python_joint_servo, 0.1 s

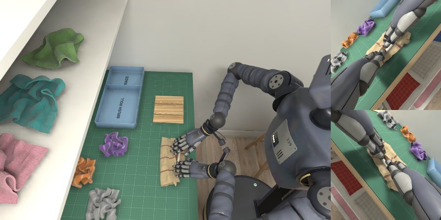R joints 33 57 -75 129 10 -59 63, 403 -157 775, 6 2 -100, 94 34 7, 29, tips 55 104 75, 27 143 97, 4 153 102, -18 145 97, -39 120 88. L joints 64 22 -109 119 12 -79 94, 390 -21 778, 7 -2 -100, -94 34 -7, 29, tips 55 -104 74, 27 -144 97, 4 -153 102, -18 -145 97, -40 -123 85. Torso joints 678. Base. Camera 513 447 1840, 3 -63 -78, -100 -4 0
right.servo_j([0.581, 1.002, -1.308, 2.245, 0.172, -1.028, 1.103])
right.gripper.move(0.029)
right.move_thumb(0.055, 0.104, 0.075)
right.move_index(0.027, 0.143, 0.097)
right.move_middle(0.004, 0.153, 0.102)
right.move_ring(-0.018, 0.145, 0.097)
right.move_little(-0.039, 0.120, 0.088)
left.servo_j([1.119, 0.376, -1.906, 2.084, 0.216, -1.380, 1.641])
left.gripper.move(0.029)
left.move_thumb(0.055, -0.104, 0.074)
left.move_index(0.027, -0.144, 0.097)
left.move_middle(0.004, -0.153, 0.102)
left.move_ring(-0.018, -0.145, 0.097)
left.move_little(-0.040, -0.123, 0.085)
torso.move(0.678)
base.move(0.000, 0.000, 0.000)

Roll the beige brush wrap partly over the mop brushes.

right.servo_j([0.584, 1.001, -1.307, 2.242, 0.176, -1.028, 1.101])
right.move_middle(0.005, 0.153, 0.103)
right.move_ring(-0.017, 0.145, 0.097)
right.move_little(-0.040, 0.123, 0.085)
left.servo_j([1.131, 0.373, -1.915, 2.082, 0.222, -1.374, 1.650])
left.move_index(0.027, -0.143, 0.097)
left.move_middle(0.004, -0.152, 0.103)
left.move_ring(-0.017, -0.145, 0.098)
left.move_little(-0.040, -0.123, 0.086)
